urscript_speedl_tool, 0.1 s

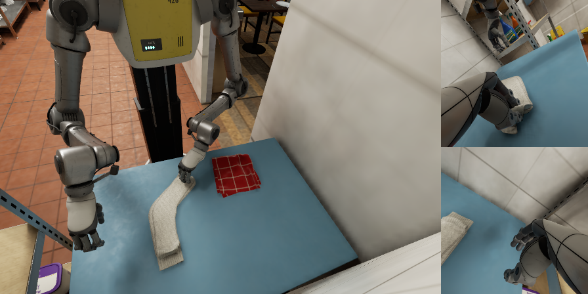R -297 670 224, 0 100 0, 18 0 -98, 50, tips 13 18 134, 25 84 135, 7 84 135, -11 84 132. L -81 781 496, -14 96 -24, 48 28 83, 0, tips 16 -37 135, 26 -53 135, 7 -53 136, -11 -51 132. Base. Camera 1642, 7 75 66, 100 -10 0

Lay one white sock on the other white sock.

speedl(in_tool([0.000, 0.000, 0.000, 0.00, 0.00, 0.00]), a=5) # right
rq_move(133) # right
set_thumb([0.000, 0.000, 0.000]) # right
set_index([0.000, 0.000, 0.000]) # right
set_middle([0.000, 0.000, 0.000]) # right
set_ring([0.000, 0.000, 0.000]) # right
speedl(in_tool([-0.002, -0.069, -0.099, -0.47, -0.01, -0.04]), a=5) # left
rq_move(255) # left
set_thumb([0.000, 0.000, 0.000]) # left
set_index([0.000, 0.000, 0.000]) # left
set_middle([0.000, 0.000, 0.000]) # left
set_ring([0.000, 0.000, 0.000]) # left
set_base([0.000, 0.000, 0.00])
